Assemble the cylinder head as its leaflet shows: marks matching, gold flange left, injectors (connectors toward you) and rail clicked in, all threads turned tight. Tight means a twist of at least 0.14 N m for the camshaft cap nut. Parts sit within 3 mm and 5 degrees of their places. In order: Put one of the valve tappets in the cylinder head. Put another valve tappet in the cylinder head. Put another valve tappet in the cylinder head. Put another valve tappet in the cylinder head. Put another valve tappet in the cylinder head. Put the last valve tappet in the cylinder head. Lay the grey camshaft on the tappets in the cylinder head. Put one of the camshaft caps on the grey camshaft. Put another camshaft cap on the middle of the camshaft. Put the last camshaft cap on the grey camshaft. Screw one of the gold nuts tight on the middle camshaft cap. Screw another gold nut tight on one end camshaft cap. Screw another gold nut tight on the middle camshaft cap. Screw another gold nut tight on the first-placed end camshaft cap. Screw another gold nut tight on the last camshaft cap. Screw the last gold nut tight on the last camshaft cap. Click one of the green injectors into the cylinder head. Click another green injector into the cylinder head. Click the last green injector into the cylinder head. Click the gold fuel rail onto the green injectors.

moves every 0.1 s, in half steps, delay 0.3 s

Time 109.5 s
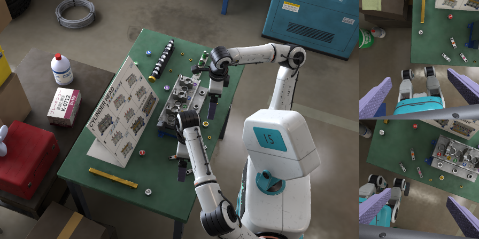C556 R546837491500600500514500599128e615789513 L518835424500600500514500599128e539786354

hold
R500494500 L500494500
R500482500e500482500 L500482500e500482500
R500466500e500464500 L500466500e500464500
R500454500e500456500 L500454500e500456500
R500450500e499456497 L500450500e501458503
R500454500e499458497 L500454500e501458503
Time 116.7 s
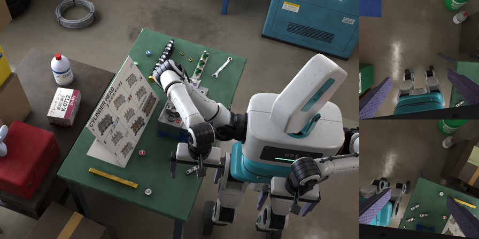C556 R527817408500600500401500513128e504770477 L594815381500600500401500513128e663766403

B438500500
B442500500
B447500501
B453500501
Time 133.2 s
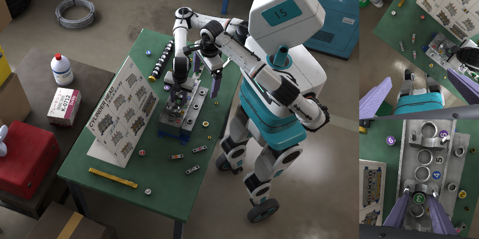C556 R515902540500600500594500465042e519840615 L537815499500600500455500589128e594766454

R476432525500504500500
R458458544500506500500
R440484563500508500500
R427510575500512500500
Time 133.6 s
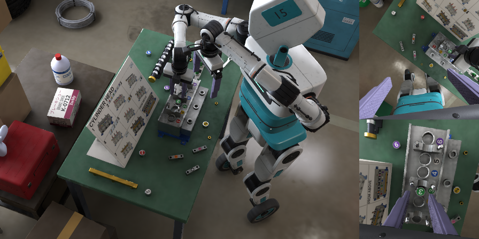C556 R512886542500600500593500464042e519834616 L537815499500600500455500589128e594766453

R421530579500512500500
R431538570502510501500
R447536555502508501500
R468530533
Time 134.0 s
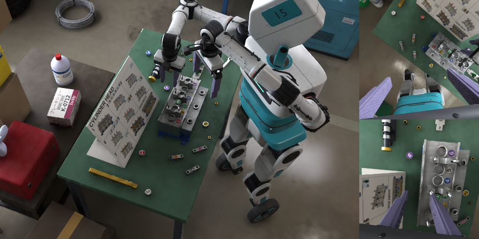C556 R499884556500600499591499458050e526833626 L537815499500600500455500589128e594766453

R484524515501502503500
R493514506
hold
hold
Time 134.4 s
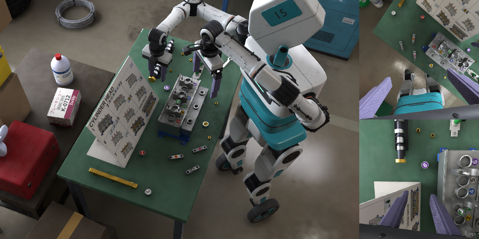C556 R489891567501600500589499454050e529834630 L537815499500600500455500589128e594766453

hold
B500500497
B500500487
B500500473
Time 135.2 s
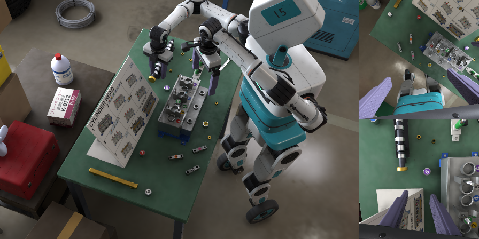C556 R492892577500600500585500447050e537834637 L535815505500600500462500593128e588766456

R501500503 B500500428
B500500427
R500500500500502500500 L502500501 B500500430
B500500435
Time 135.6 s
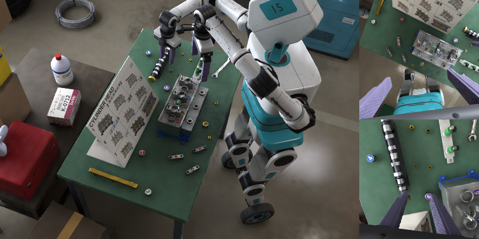C556 R506892607500600500570500429050e560834652 L531815527500600500484500599128e574766465

B500500443
B500500453
B500500466
R499500497 L499500497 B500500480
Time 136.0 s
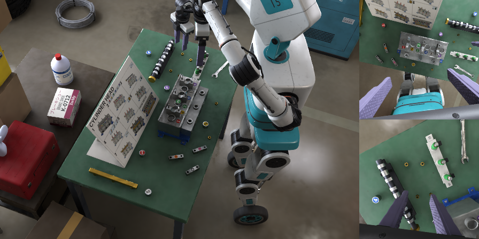C556 R521892626500600500556500417050e586834663 L532815543500600500501500600128e562766477

hold
R497500497500498500500
L499500497
hold
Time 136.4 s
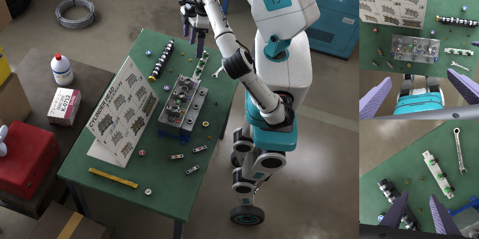C556 R528893632500600500550500414050e595834665 L533815549500600500508500600128e559766481

hold
L494512493500498500460
L485526484500496500460
L472548468500492500460
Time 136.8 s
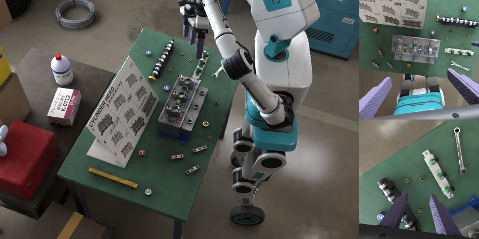C556 R527893632500600500551500414050e595834665 L533815549500600500508500600128e559766480

L459568455500490500500
L449586442500488500500e472524444
L443594436500486500460e474528443
L443598436500486500462e474532445
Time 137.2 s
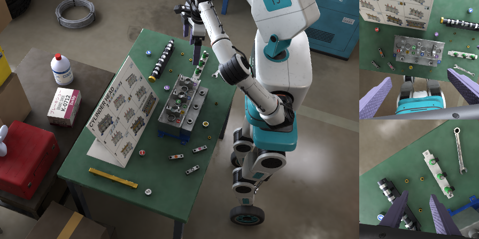C556 R527893632500600500551500414050e595834665 L526828541500600500502500600098e554769473

L442598438500486500500e472536451
L441598435500484500500e474540456
L441600435500484500500e475542458
L443600436500486500500e476544463
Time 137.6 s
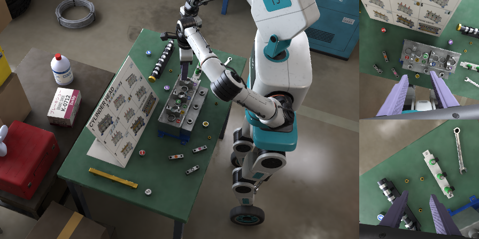C556 R527892632500600500551500414050e595834665 L515846529500600500492500600050e548776461

L443598436499486502500e478546468
L443598436499486502500e478548473
L442598438499486502500e479550477
L442600438499486502500e476566472
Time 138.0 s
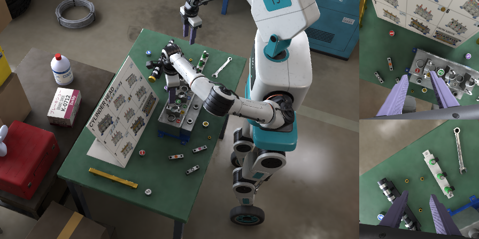C556 R527893632500600500551500414050e595834665 L502869514501600500481500598050e543786453

L442602438500486500500e476576474
L442602438500486500500
L444600438499486502500e482578485
L447600442499486502500e488580487
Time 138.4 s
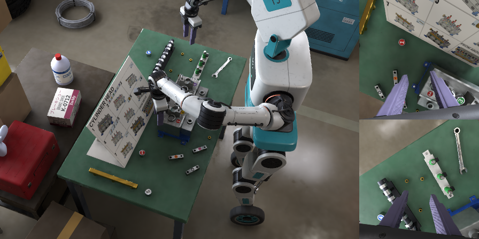C556 R527892632500600500551500414050e595834665 L490891501501600500471500596050e537800448

L452598446499486502500e487574499
L462586460499490502500e489558511
L473570475501494503500
L485550490
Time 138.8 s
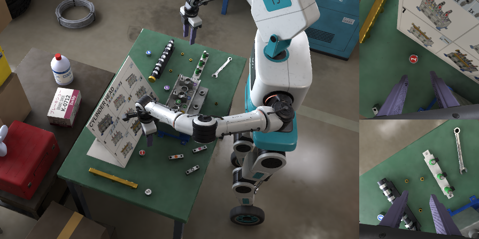C556 R527892632500600500551500414050e595834665 L478913487501600500460500592050e534818446

L494532498
L499514502499500502500
hold
hold
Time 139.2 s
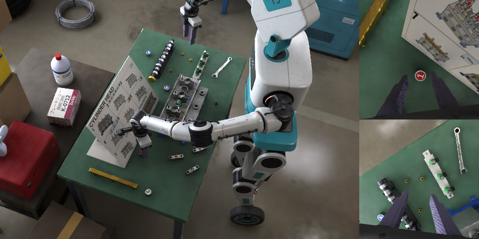C556 R527893632500600500551500414050e595834665 L475925484501600501458500591050e533826448

hold
L497508501
L497514503
L499514504
L497508501
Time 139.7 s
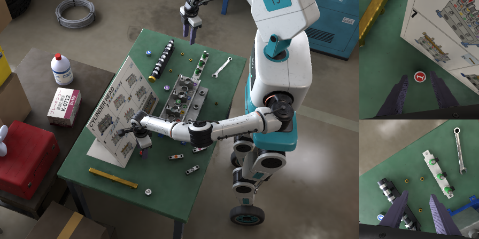C556 R527893632500600500551500414050e595834665 L475925484500600500458500591050e533826448

L500506500
L500506500
hold
hold
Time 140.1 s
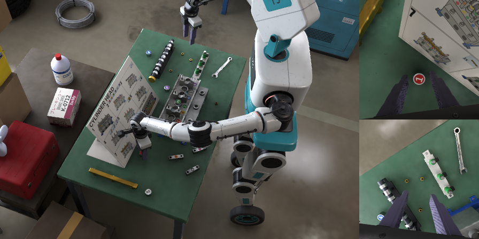C556 R527893632500600500551500414050e595834665 L474928484500600500458500591050e532828449

L499500502500500500460
L500500500500500500460
L502500501500500500460
L500500500500500500462
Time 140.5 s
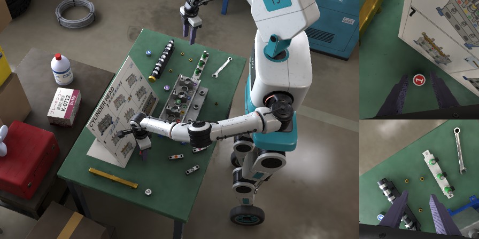C556 R527893632500600500551500414050e595834665 L474929484500600500458500591050e532828450

hold
hold
hold
hold
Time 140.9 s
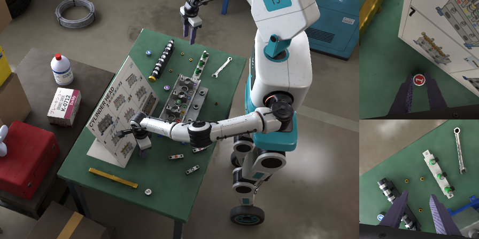C556 R527893632500600500551500414050e595834665 L474929484500600500458500591026e532828450

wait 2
L500484500
L502466501500498500500
L508444507500488500500e504458489
L519426518500478500500e504444489
L537418538498470499500e507438492
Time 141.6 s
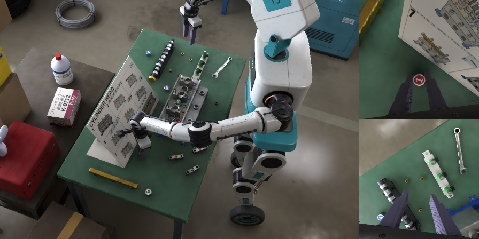C556 R527893632500600500551500414050e595834665 L474925485500600500457500591026e533826449

L553422557501462498500e510436497
L566432570501460498500e511436506
L573440577501460498500
L577448580501460498500
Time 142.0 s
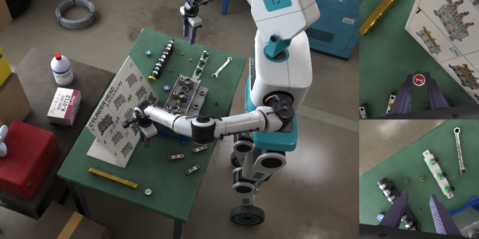C556 R527893632500600500551500414050e595834665 L483907494499600500435499576026e534813447

L575454578501458498500
L566464570501460498500
L553476557501462498500e504466534
L536492539501468498500
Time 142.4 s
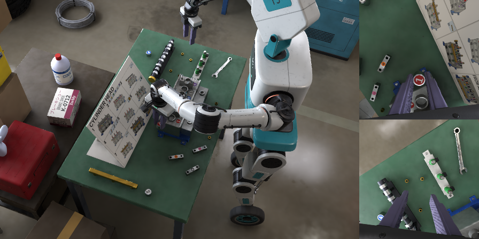C556 R527893632500600500551500414050e595834665 L498897509499600500418499557026e536801451

L522506521501476498500
L509516510
L503520503
L500512500
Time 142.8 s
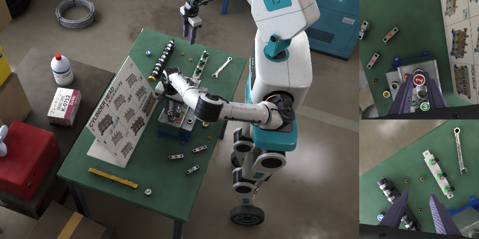C556 R527893632500600500551500414050e595834665 L506894518500600500406500535026e537796457

hold
hold
L499506502499498502500
L499514502
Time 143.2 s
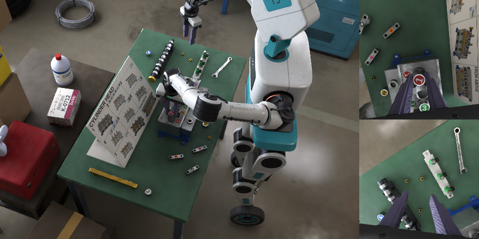C556 R527893632500600500551500414050e595834665 L507897519500600500406500534026e536798457

L501518503
L502518501
L500518500
L500516500
L500512500
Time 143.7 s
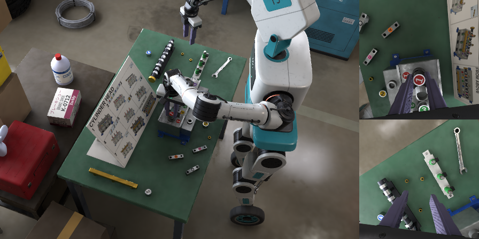C556 R527893632500600500551500414050e595834665 L507900519500600500406500534026e535799458

L500510500
hold
hold
hold
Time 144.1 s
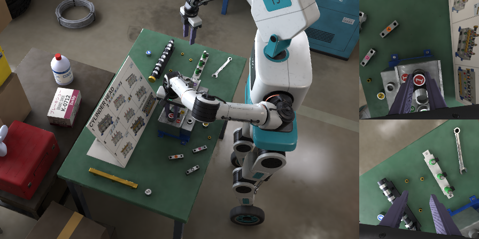C556 R527893632500600500551500414050e595834665 L507903519500600500406500534026e535801459

L500500500500500500516
hold
hold
hold
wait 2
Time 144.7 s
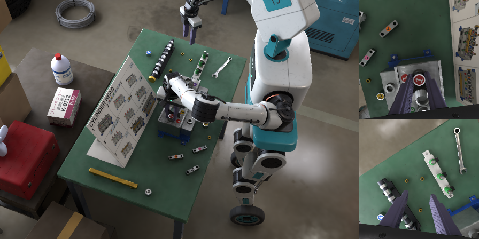C556 R527893632500600500551500414050e595834665 L507904519500600500406500534038e535801459

R494502500499502502500 L500492500
R484506503499506504500 L500480500
R464516506495512507500 L499464497500504500500
R437526508495516509500 L498448495500512500500e513474488
R412536512494518511500 L493440491500530500508e515474482
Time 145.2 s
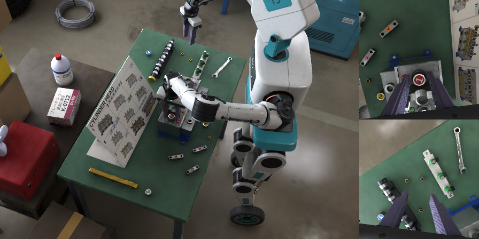C556 R526893632499600500550500414050e594834665 L507902519500600500406500534042e535800458

R394544515496518511500 L491442490500556500500e510486478
R385550516498518512500 L490454488500578500500e507496477
R385554516497518514500 L490468486501592498500e501508479
R389556516497518514500 L492480488499600497500e498516482
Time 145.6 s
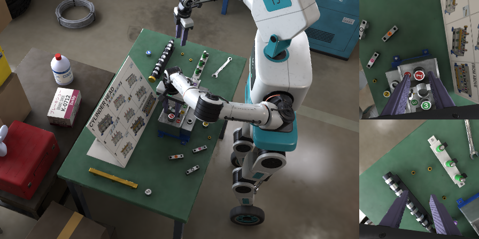C556 R508901635492600496538499407050e585838661 L506890517499600500417499555042e538795454

R397558517499518515500 L493488491500604500500e497516486
R416558513499516515500 L493494491500604500500e499514487
R443556508499514513500 L495500492500604500500e495520490
R468548505501510509500 L496504494500604500500e495522492
